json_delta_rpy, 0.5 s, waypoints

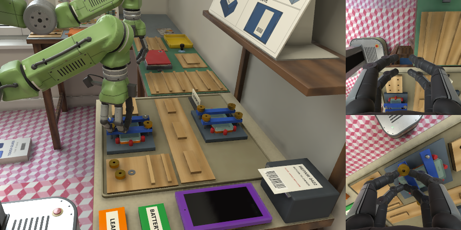R 425 -150 64, 1 -1 -100, 45 89 0, 15, tips 18 -14 146, 18 17 146, -18 6 145, -18 -4 146. L 501 216 121, 0 0 -100, 100 -4 0, 21, tips 19 19 147, 18 -18 146, -18 -18 146, -18 18 146. Base. Camera 409 -824 512, 21 83 -52, 98 -21 5

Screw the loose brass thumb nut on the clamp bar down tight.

{"right": {"position": {"x": -4.9, "y": 2.7, "z": 2.3}, "rotation": {"roll": 0.3, "pitch": 0.5, "yaw": 0.5}, "grip": 0.22, "thumb": {"thumb_x": 0.7, "thumb_y": -8.0, "thumb_z": 0.5}, "index": {"index_x": 0.0, "index_y": 7.5, "index_z": 0.4}, "middle": {"middle_x": 0.0, "middle_y": 10.1, "middle_z": 0.3}, "ring": {"ring_x": 0.0, "ring_y": -10.1, "ring_z": 0.3}}, "left": {"position": {"x": -1.1, "y": 0.3, "z": 0.6}, "rotation": {"roll": 0.0, "pitch": -0.1, "yaw": 0.0}, "thumb": {"thumb_x": 0.0, "thumb_y": 0.1, "thumb_z": 0.0}, "index": {"index_x": 0.0, "index_y": -0.3, "index_z": 0.1}, "middle": {"middle_x": 0.0, "middle_y": 0.4, "middle_z": 0.1}, "ring": {"ring_x": 0.0, "ring_y": 0.2, "ring_z": 0.0}}, "base": {"forward": -0.2, "left": 0.0, "turn_left": 0.0}}
